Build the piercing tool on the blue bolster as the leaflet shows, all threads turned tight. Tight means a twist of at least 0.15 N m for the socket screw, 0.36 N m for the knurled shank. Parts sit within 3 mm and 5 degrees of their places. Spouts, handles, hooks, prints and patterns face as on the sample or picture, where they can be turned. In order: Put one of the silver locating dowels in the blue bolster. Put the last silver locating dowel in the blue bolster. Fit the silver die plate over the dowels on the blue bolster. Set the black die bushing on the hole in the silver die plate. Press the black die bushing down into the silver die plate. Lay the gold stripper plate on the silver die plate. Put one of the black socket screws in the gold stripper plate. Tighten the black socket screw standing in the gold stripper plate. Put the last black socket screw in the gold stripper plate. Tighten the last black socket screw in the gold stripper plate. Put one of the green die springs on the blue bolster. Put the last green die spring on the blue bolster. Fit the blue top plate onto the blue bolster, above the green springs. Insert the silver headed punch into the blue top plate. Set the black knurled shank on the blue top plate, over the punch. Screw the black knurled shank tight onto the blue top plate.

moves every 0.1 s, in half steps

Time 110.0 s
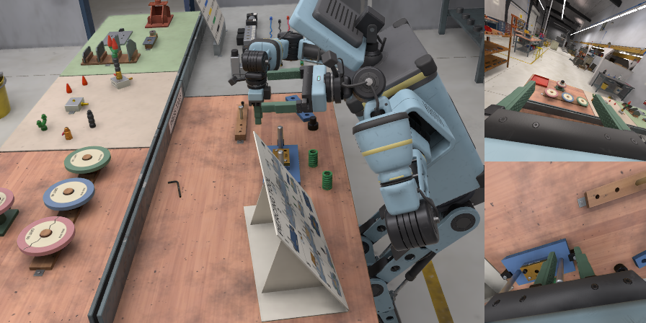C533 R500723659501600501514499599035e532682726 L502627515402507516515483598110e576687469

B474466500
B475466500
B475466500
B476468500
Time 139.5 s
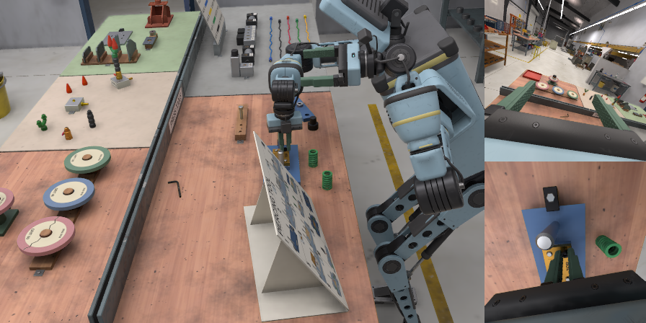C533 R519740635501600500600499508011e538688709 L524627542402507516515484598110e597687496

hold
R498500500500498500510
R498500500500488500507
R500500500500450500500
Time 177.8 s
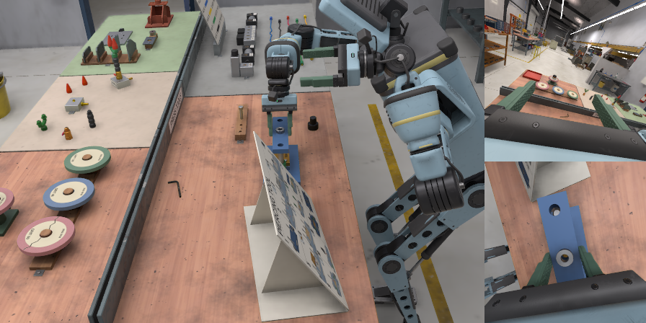C533 R514721627499596473400500506050e539672714 L523627542402508516515484598110e598687496

hold
hold
R502500500
R502508500
R502514501
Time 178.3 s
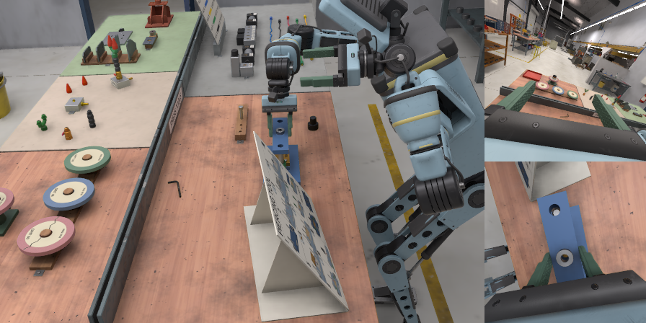C533 R514723627499596473400500506050e539673714 L523627542402508516515484598110e598687496

R500516502
R500518502
R502522500
R500522500
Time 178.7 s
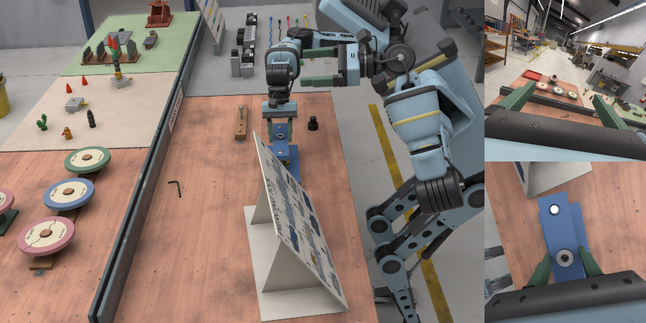C533 R514729627499596473400500506050e539676715 L523627542402508516515484598110e598687496

R502520501
R502514501
R500508502
hold
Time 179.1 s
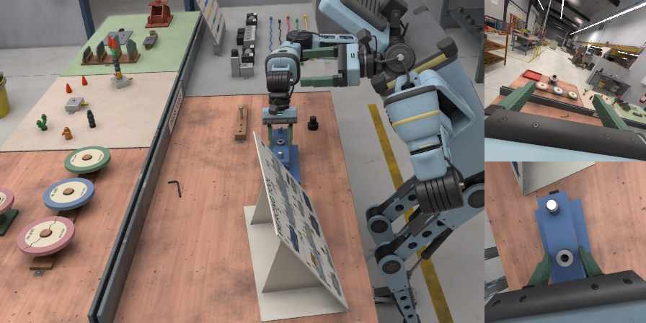C533 R514733627498596473400500506050e539679715 L523627542402508516515484598110e598687496

R500496502
hold
hold
R500492502
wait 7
R502500500500500500512
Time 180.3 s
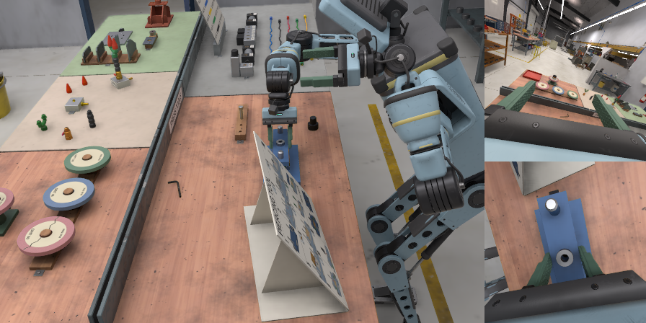C533 R514733627499596473400500505051e539679715 L523627542402508516515484598110e598687496

hold
R502504501
hold
hold
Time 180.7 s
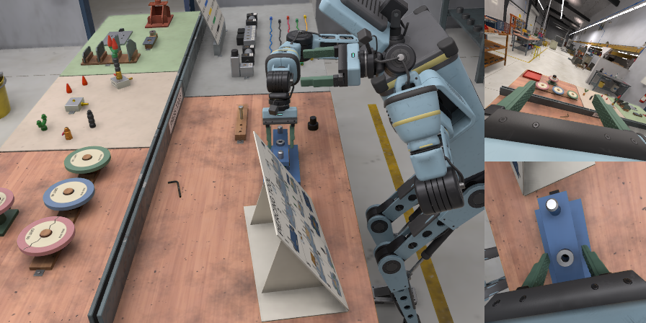C533 R514733627499596473400500505062e539679715 L523627542402507516515484598110e597687496

hold
R500500500
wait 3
R500496500
R500480500
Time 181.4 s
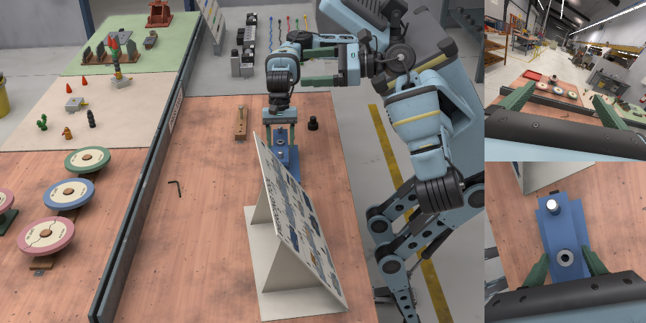C533 R514733627499596473400500505062e539679715 L524627542402507516515484598110e597687496

R500460502500500500478
R498440507502500501500
R492430518504500501500
R480444544507502504500
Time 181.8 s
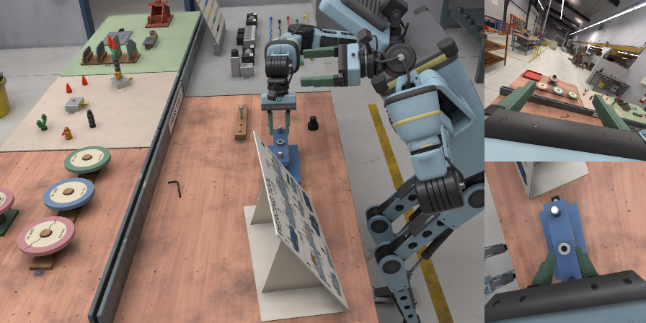C533 R513720630498597475400499506040e539673715 L524627542402507516515484598110e597687496

R469466572509502510500
R461478591511504518500
R457484598512506524500
R455488598511506528500
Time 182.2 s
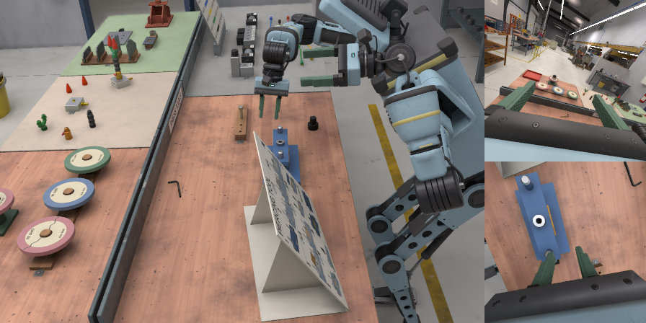C533 R504715650483597483402484509040e543668727 L524627542402507516515484598110e597687496

R453492599511504528500e530480569
R453494599512504522500
R457496598510504514500
R461500599509500502500
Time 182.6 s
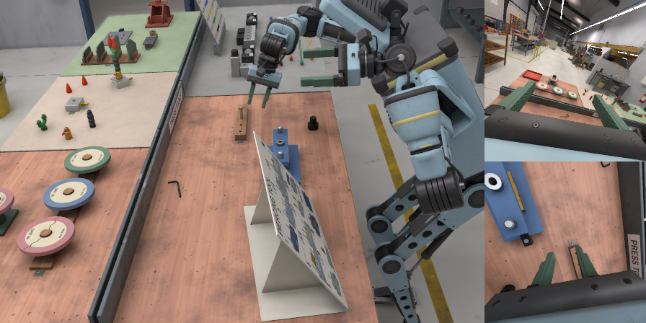C533 R495714671469595491405470509040e549666741 L524627542402507516515484598110e597687496

R463504598508498490500
R467508597507498480500
R469510597506498474500
R469512597505498470500
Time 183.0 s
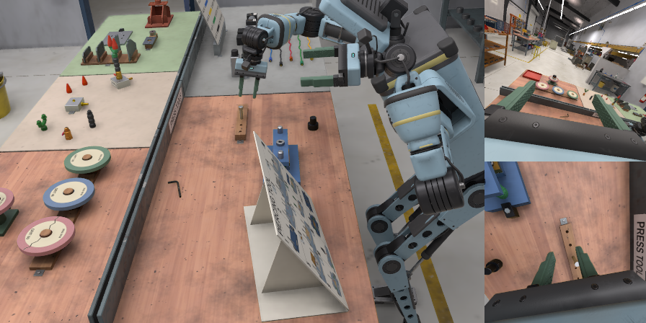C533 R488716693485599495401485506040e552668748 L524627542402507516515484598110e597687496

R471516594505498470500
R472524584505498478500
R475532571507500486500
R483546546506500492500
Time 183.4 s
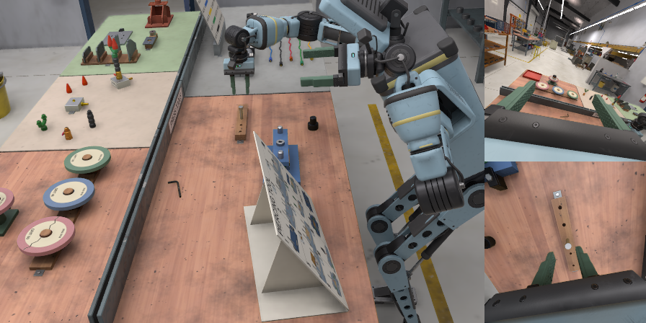C533 R482722710501600498400501505040e551672746 L524627542402507516515484598110e597687496

R491558523506500499500
R498550509e499514504
R500532502 Le502500500
R500512500
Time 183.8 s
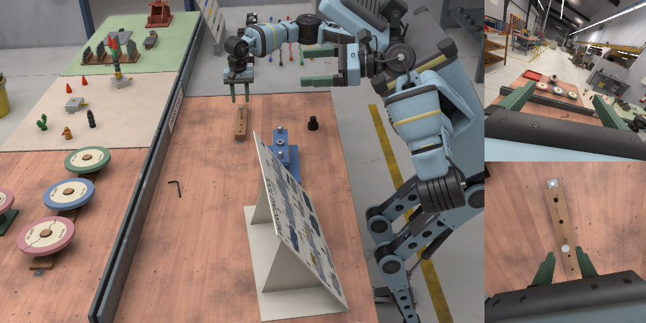C533 R482731712500600500400500505040e550675746 L524627542402507516515484598110e598687496

hold
hold
hold
hold
hold
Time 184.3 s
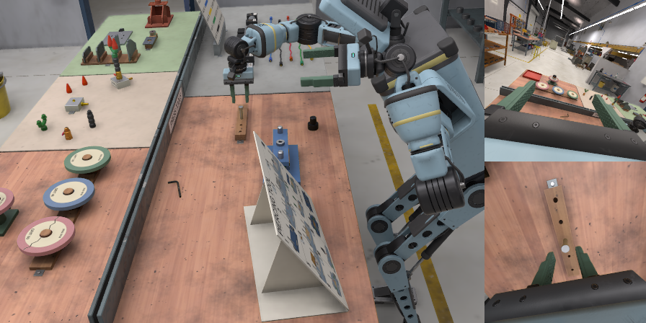C533 R482731712500600500400500505040e550675746 L524627542402507516515484598110e598687496

R500516500500500500488
R500532500
R500534500
R500526500
